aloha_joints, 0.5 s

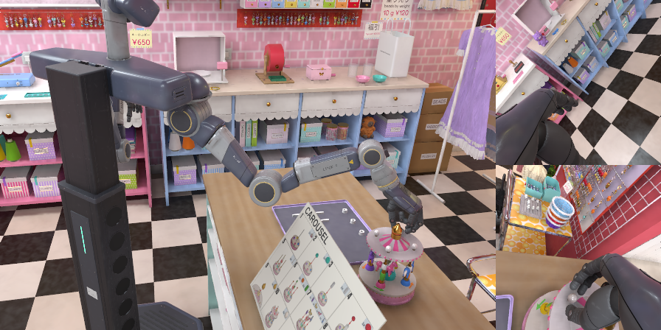R joints 77 57 -12 56 3 -76 12, 278 -800 179, 0 0 -100, 18 -98 0, 21, tips 15 28 125, 24 64 125, 7 65 126, -9 40 66, -22 39 59. L joints 21 27 11 122 1 -112 -9, 411 368 218, 0 0 -100, -92 -39 1, 96, tips 15 12 123, 21 -106 124, 4 -106 125, -13 -107 122, -28 -104 102. Torso joints 617. Base. Camera -817 -964 858, 76 47 -44, 54 -84 3
[0.364, 0.469, 0.194, 2.134, 0.014, -1.961, -0.152, 1.00, 0.015, 0.012, 0.123, 0.021, -0.106, 0.124, 0.004, -0.106, 0.125, -0.013, -0.107, 0.122, -0.028, -0.104, 0.102, 1.349, 0.990, -0.213, 0.985, 0.051, -1.331, 0.217, 0.22, 0.015, 0.028, 0.125, 0.024, 0.064, 0.125, 0.007, 0.065, 0.126, -0.009, 0.040, 0.066, -0.022, 0.039, 0.059, 0.617, 0.000, 0.000, 0.000]

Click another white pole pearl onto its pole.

[0.364, 0.469, 0.194, 2.134, 0.014, -1.960, -0.152, 1.00, 0.015, 0.012, 0.123, 0.021, -0.106, 0.124, 0.004, -0.106, 0.125, -0.013, -0.107, 0.122, -0.028, -0.104, 0.102, 1.349, 0.981, -0.212, 0.978, 0.049, -1.314, 0.217, 0.19, 0.015, 0.031, 0.125, 0.024, 0.062, 0.125, 0.007, 0.062, 0.126, -0.009, 0.040, 0.066, -0.021, 0.039, 0.059, 0.617, 0.000, 0.000, 0.000]
